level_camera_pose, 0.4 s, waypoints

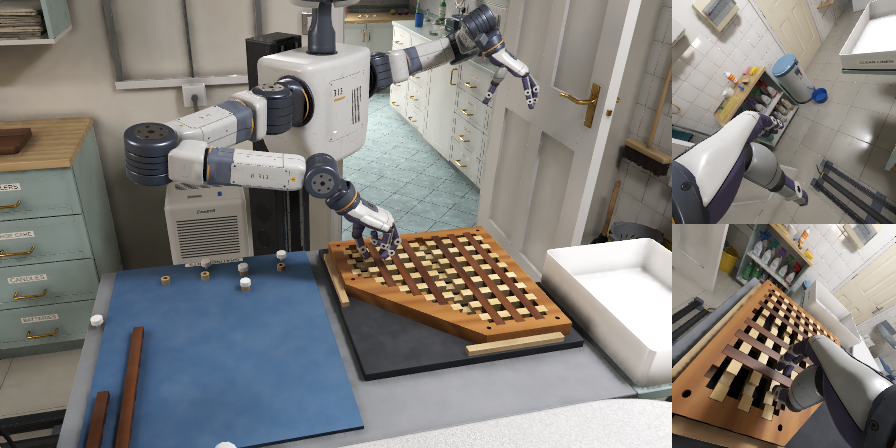R 86 618 1011, 5 100 -1, 99 -5 14, 21, tips 14 29 124, 24 64 125, 6 65 125, -10 42 59, -22 41 52. L 465 421 1464, 0 100 0, -95 0 31, 96, tips 15 12 123, 21 -106 124, 4 -106 125, -13 -107 122, -28 -104 102. Base. Camera 700, 0 48 88, 100 -1 0
R522655503505600499599495514021t500500500i500500500m500500500r500500500l500500500 L616605616500600500405500531096t500500500i500500500m500500500r500500500l500500500 B500500500

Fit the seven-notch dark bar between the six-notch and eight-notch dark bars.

R506653489504600497595495470024t501499501i500502501m500501501r500499507l501499506
